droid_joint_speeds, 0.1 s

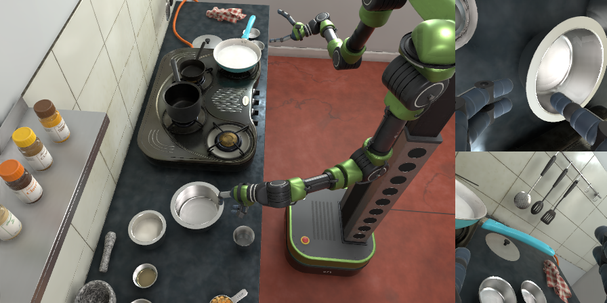R joints 79 11 77 66 -94 -42, 402 -665 134, 97 -24 5, -21 -70 68, 126, tips 0 -75 145, 12 74 147, -12 74 147. L joints 26 -5 104 50 -46 125, 558 345 55, 47 -8 -88, 86 -16 48, 40, tips 0 29 146, 12 -28 147, -12 -28 147. Torso joints 766. Camera 499 973 1226, 6 -60 -80, -100 -9 0

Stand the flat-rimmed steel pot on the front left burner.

[0.00, 0.00, 0.00, 0.00, 0.00, 0.00, 0.00, 0.000, 0.000, 0.000, 0.000, 0.000, 0.000, 0.000, 0.000, 0.000, -0.09, 0.08, -0.26, 0.07, 0.19, -0.12, 0.68, 0.000, 0.000, 0.000, 0.000, 0.000, 0.000, 0.000, 0.000, 0.000, 0.000]
